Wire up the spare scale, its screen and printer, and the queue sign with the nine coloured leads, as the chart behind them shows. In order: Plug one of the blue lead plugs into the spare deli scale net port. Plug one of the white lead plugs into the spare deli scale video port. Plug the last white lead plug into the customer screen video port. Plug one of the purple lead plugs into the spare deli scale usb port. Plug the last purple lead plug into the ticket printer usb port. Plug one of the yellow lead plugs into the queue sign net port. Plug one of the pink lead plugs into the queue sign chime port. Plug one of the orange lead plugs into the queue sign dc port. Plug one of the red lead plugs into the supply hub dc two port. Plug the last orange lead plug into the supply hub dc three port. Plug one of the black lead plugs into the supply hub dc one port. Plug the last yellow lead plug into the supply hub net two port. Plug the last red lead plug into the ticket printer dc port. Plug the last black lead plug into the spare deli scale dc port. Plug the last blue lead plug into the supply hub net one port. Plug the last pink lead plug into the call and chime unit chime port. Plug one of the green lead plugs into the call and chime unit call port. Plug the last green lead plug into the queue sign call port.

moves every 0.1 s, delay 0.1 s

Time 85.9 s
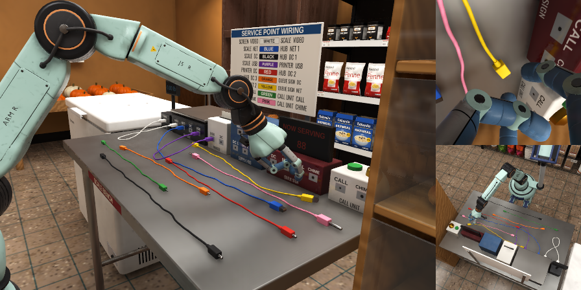C516 R543568435558581503581441503033t500528603i520511647m480511646e427489412

R513498495500518500500
R509506497500519500500
R505512499500518500500
R502509500499511499500
hold
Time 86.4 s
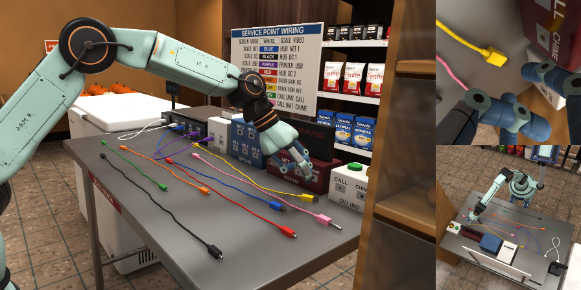C516 R548569432556581483578442476033t500529603i520511647m480511646e434495416

R499500500500500500500
hold
hold
R500508502500506500500
R500515503500511500500
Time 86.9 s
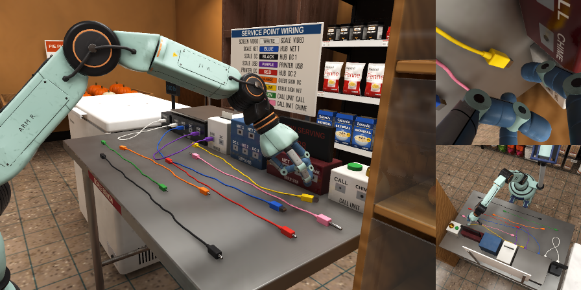C516 R548570432555581480576441472033t500529603i520511647m480511646e436497417

R500519503500509500500
R499518501500505500500
R499516500
R500513500
R500508500
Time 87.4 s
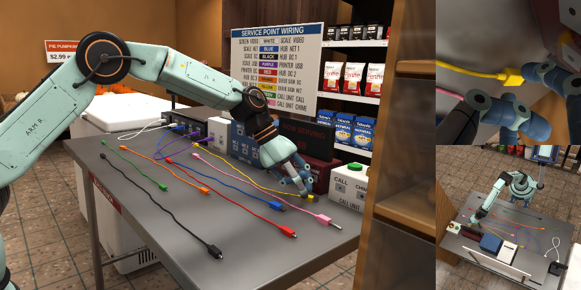C516 R548578433553581474572441464033t500529603i520511647m480511646e439500419

hold
hold
hold
Ri492495500m509495501
Ri483490492m517490492
Ri483490491m517490491
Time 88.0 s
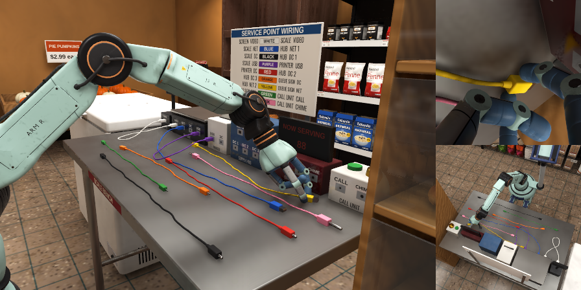C516 R548580433553581474572441464024t500529603i514507646m486508646e439501419

Ri483491490m517490490
Ri481494489m518494489
Ri480497489m519496489
Ri481498490
Rt500500499i482500491
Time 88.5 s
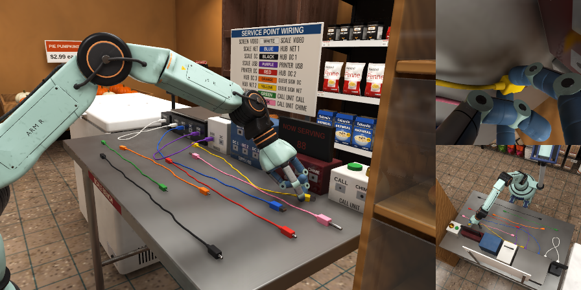C516 R548580433553581474572441464020t500528603i512502643m487503644e439501419

Rt500500498i483500492m519496489
hold
hold
hold
R497490502500499500500
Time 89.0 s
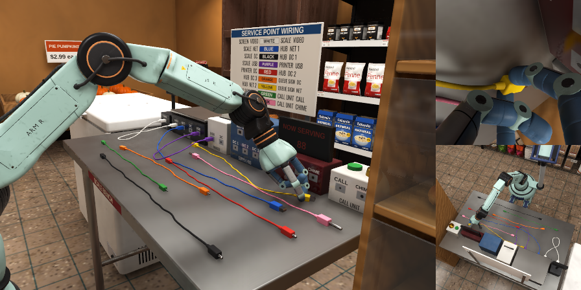C516 R548580433553581474572441464020t500529601i512502643m487503644e439501419

R494480505500497500500
R492480507500491500500
R492487508500486500500
R490491507500484500500
R488492506500483500500
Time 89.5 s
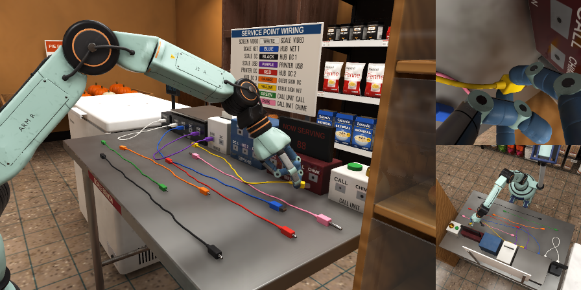C516 R545572436556581482577441476021t500528601i513502643m487503644e434496418

R486493504500483500500
R485494503500482500500
R484494503501482501500
R485494503501483501500
R487495503500483500500
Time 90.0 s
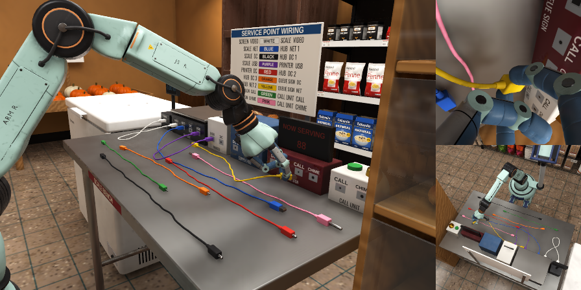C516 R537569439559581502581441502021t500528601i513502643m487503644e424487413

R490496503500483500500
R494498504500483500500
R498499505500483500500
R502501505499483500500
R506502506500483500500
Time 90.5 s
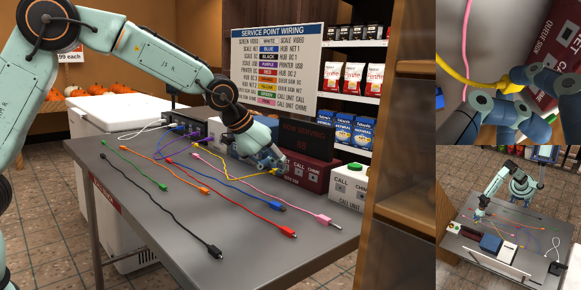C516 R533568442555581521576441528021t500528601i513502643m487503644e420484410

R511503508500483500500
R512503508500483500500
R508502505500490500500
hold
R500499500500499500500
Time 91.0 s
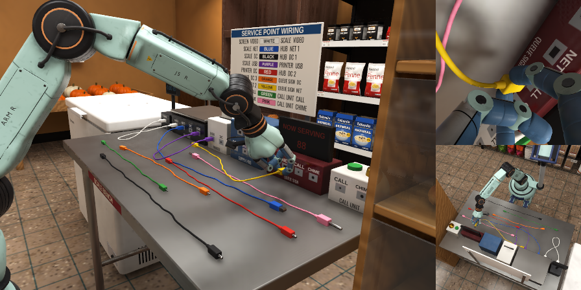C516 R537569446548581534566441546021t500529601i513502643m487503644e427488409

hold
hold
R496503509501501498500
R493506519501501497500
R493506522500501496500
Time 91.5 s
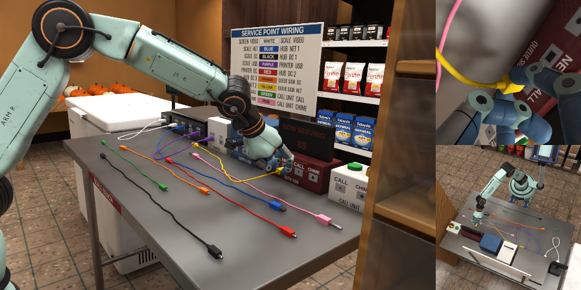C516 R536570449550580534565440546021t500528601i513502643m487503644e427488410

R494506520500501496500
R497504515501500498500
R501502510
R504501505
R505500504
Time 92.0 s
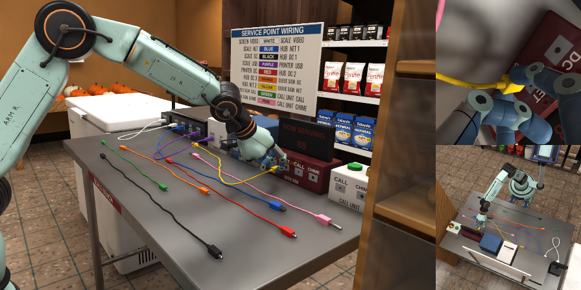C516 R535572457553578534563437545021t500528601i513502643m487503644e426488412

R506500504
R506500504
R506500504
R505500504
R504500503
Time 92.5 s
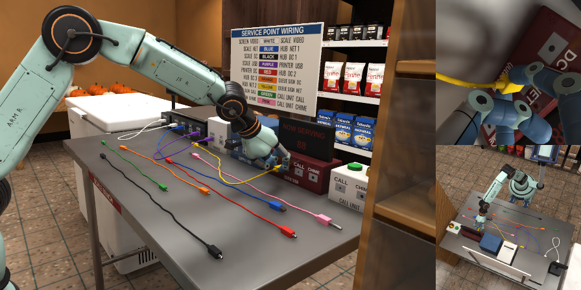C516 R538572459553578534563437545020t500528601i513501643m487501643e428490413

hold
hold
hold
R505501503
R508501505
R509501506
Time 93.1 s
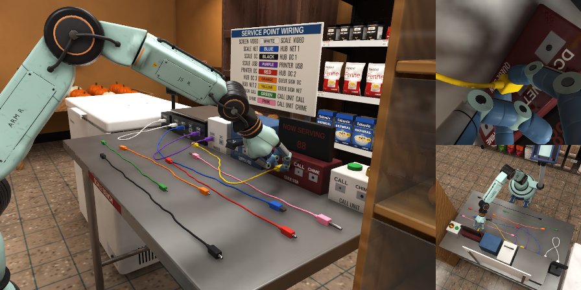C516 R539572460553578534563437545020t500529601i513500642m487500643e429491414

R510500507
R509501505
R506502503
hold
hold
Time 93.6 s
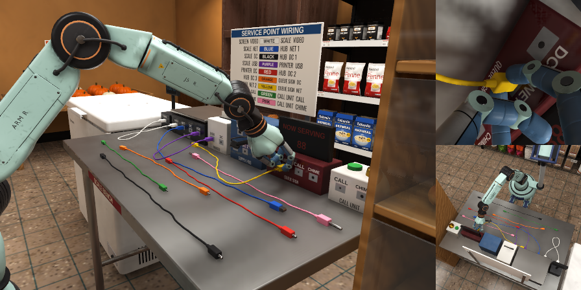C516 R541571462553578534563437545021t500528601i513499642m487496641e431493414

R504501502
R505501503
hold
R504502503
hold
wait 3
